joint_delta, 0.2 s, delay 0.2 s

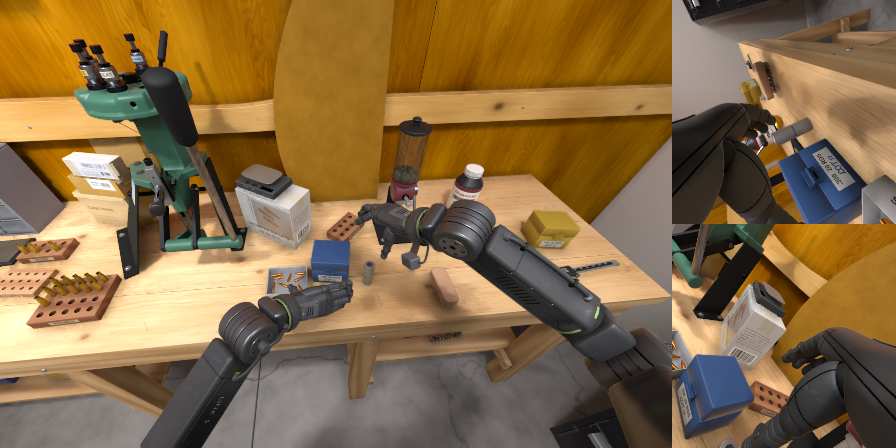R joints 41 44 -42 122 46 -58 24, 516 -81 986, 25 27 -93, 75 55 36, 80, tips 15 -6 105, 18 84 106, 3 88 105, -10 87 103, -23 82 89. L joints 0 18 -28 127 -155 53 97, 457 31 881, 88 -4 -48, 9 99 8, 81, tips 12 24 95, 18 -103 96, 4 -103 97, -11 -104 94, -24 -100 76. Torso joints 711. Camera 135 -2 1386, 72 -1 -69, -1 -100 0

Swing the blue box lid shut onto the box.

R500500500499500500500501t498496498i500505498m500502500r500503500l500506497 L472524517557505521513500t500500500m500500500r500499500l501500500
